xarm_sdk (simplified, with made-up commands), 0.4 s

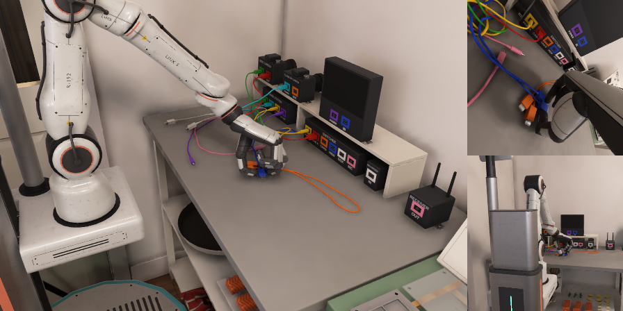R 538 -97 861, -10 -30 -95, 94 -35 1, 11, tips 24 43 155, 25 90 156, 9 61 105, -14 57 94, -30 56 85. Base. Camera 55 -946 1504, 36 78 -51, 91 -42 -1
arm.set_servo_cartesian([538.3, -97.1, 860.9, 179.3, 18.6, 69.0])
arm.set_gripper_position(69)
arm.move_thumb(24.4, 43.5, 154.5)
arm.move_index(24.6, 90.2, 156.4)
arm.move_middle(8.9, 61.4, 105.5)
arm.move_ring(-13.8, 57.1, 94.2)
arm.move_little(-30.5, 55.6, 85.1)
base.move(0.0, 0.0, 0.0)

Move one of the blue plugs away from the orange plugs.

arm.set_servo_cartesian([538.5, -95.7, 858.3, 179.4, 18.7, 69.1])
arm.set_gripper_position(60)
arm.move_thumb(24.3, 45.5, 154.4)
arm.move_index(24.7, 87.8, 156.1)
arm.move_middle(8.9, 61.5, 105.7)
arm.move_ring(-13.8, 57.1, 94.3)
arm.move_little(-30.2, 55.6, 85.2)
